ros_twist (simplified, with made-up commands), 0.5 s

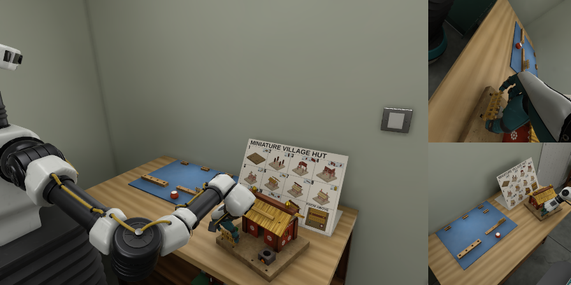R 428 -461 65, 27 -7 -96, 22 98 -1, 47, tips 16 4 124, 15 86 125, 6 45 63, -10 43 56, -22 42 51. Base. Camera -195 -898 665, 75 57 -33, 59 -81 -5

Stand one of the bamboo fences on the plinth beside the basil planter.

twist: {linear: {x: 0.000, y: 0.001, z: -0.015}, angular: {x: 0.00, y: 0.00, z: 0.00}}
gripper: {position: 0.031}
thumb: {thumb_x: 0.000, thumb_y: 0.000, thumb_z: 0.000}
index: {index_x: 0.000, index_y: 0.000, index_z: 0.000}
middle: {middle_x: 0.000, middle_y: 0.000, middle_z: 0.000}
ring: {ring_x: 0.000, ring_y: 0.000, ring_z: 0.000}
little: {little_x: 0.000, little_y: 0.000, little_z: 0.000}
cmd_vel: {linear: {x: 0.000, y: 0.000}, angular: {z: 0.000}}
